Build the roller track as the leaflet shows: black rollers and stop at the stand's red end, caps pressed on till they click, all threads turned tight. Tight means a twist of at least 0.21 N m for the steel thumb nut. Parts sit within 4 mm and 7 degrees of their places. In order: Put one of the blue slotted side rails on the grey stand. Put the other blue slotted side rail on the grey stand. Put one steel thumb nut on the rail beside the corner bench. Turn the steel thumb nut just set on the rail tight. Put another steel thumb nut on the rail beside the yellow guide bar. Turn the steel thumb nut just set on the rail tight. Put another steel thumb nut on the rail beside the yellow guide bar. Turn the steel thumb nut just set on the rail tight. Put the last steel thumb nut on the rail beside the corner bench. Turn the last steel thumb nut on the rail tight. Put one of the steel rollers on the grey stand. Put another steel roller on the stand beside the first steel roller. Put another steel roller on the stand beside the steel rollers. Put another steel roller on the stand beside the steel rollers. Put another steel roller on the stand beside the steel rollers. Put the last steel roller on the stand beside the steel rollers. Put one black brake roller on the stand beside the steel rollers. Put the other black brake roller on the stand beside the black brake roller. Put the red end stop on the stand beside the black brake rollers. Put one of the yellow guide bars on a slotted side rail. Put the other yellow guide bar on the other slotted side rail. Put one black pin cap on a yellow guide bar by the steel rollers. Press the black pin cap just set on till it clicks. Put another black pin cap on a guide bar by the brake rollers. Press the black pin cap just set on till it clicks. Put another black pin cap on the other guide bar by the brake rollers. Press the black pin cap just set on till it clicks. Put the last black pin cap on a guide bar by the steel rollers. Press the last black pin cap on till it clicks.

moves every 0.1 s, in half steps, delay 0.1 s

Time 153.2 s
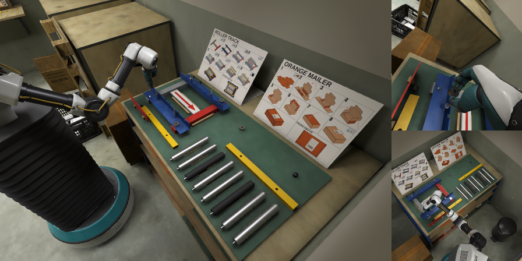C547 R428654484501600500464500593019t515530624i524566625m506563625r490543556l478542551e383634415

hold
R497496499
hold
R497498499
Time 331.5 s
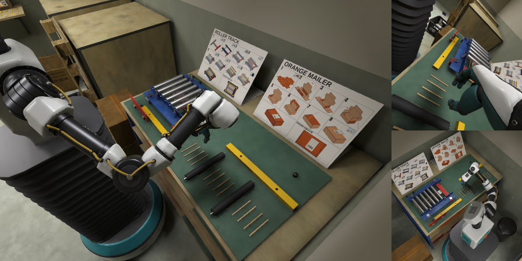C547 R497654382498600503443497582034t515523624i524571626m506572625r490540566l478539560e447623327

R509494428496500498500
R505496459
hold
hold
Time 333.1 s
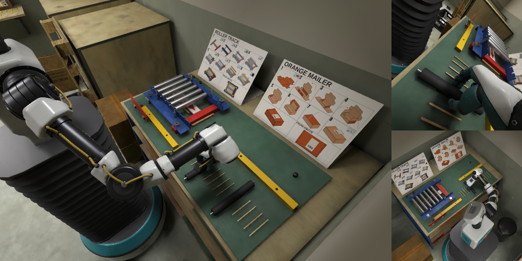C547 R498682369500600500443500582029t515525624i524569626m506569625r490540566l478539560e441628324

R498498501t500499500i500494500m500495500
Rt500499500i500499500m500495500
Rt501511497i499494498m500496498r500500499l501500499
R499498498t502524492i498490496m500492496r500500497l501500497
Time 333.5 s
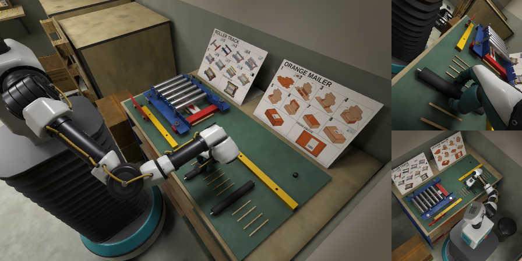C547 R498682369500600500443500582026t515525625i524565626m506565626r490540566l478539560e441629325

R499492498t503533488i498485495m499488494
R497466499t503530489m499487495r500500497
R497432502i498484495m499486494r500500497l501500497
R496404509
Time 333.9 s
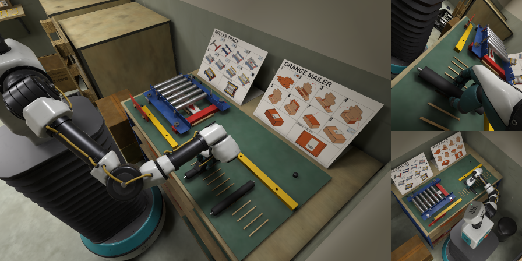C547 R499678369500600500443500582022t515529624i524565625m506566625r490540563l479539557e441628324

R495394522501500502500r500500497
R490416556504500502500r500501497l500500498
R487450588507500503500
R487472607508500505500
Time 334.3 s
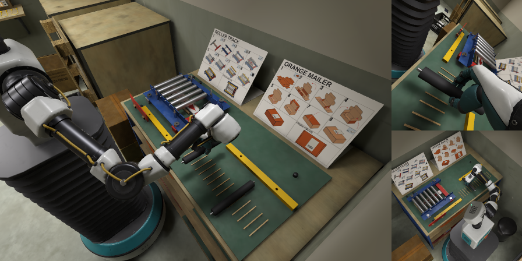C547 R498661377499600502443498582022t515528624i523565625m506565625r490540559l479539554e445622321

R488482612507500507500r500501498l500501498
R486488613507500507500
R486488613508500505500
R487486610507500503500r499501499l500501499
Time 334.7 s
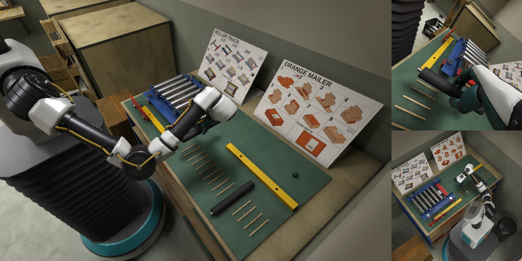C547 R495658402494600507443491582022t515528624i523565625m506565625r490541557l479540552e447631342

R487486610508500505500
R485488611508500505500
R487488610508500505500
R488486612509500504500
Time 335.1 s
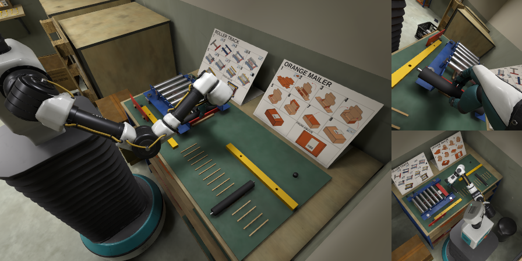C547 R493656426490599512444485581022t515528624i523565625m506565625r490542556l478541551e447634365

R487486610508500502500
R487486598507500503500
R489488583505500504500
R494492546
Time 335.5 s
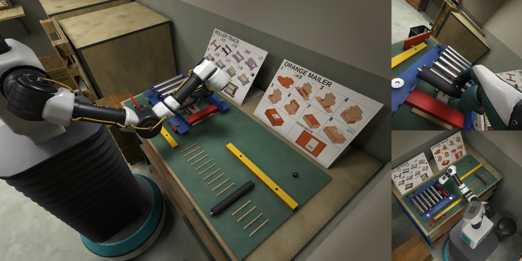C547 R491654448487598517444479580022t515528624i523565625m506565625r490542556l478541551e445630384

R495494515502500499500
hold
hold
hold
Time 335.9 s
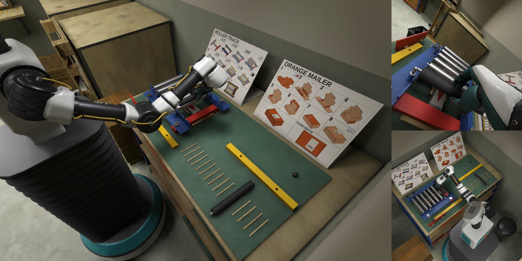C547 R490654452487597518444478580022t515528624i523565625m506565625r490542556l478541551e445627389

hold
R497520499
R496542498500498500500
R495552496
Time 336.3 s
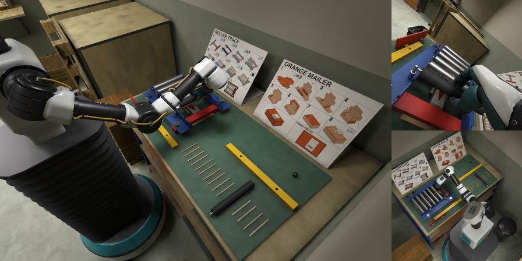C547 R490658452487597518444478580022t515528624i523565625m506565625r490542556l478541551e445628389

R497544499
R497532499
R497518499
R497510499
